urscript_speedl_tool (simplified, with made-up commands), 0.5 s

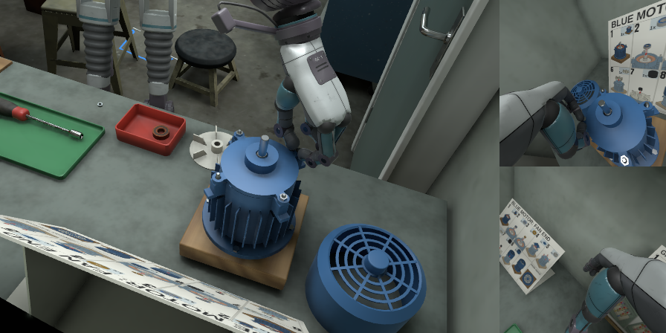R -383 256 434, 0 100 0, -4 0 -100, 119, tips 21 -14 152, 30 130 154, 6 130 155. L 129 444 445, -1 100 2, -67 -3 74, 0, tips 25 -46 134, 27 -72 136, 9 -54 81. Base. Camera 621, 9 73 67, 99 -12 0

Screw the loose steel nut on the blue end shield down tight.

right: speedl(in_tool([0.000, 0.000, 0.000, 0.00, 0.00, 0.00]), a=5)
right: rq_move(0)
right: set_thumb([0.000, 0.000, 0.000])
right: set_index([0.000, 0.000, 0.000])
right: set_middle([0.000, 0.000, 0.000])
left: speedl(in_tool([-0.001, 0.000, -0.001, 0.00, 0.00, 0.00]), a=5)
left: rq_move(248)
left: set_thumb([0.000, 0.008, 0.000])
left: set_index([-0.002, -0.009, -0.001])
left: set_middle([0.000, 0.000, 0.004])
set_base([0.000, 0.000, 0.000])
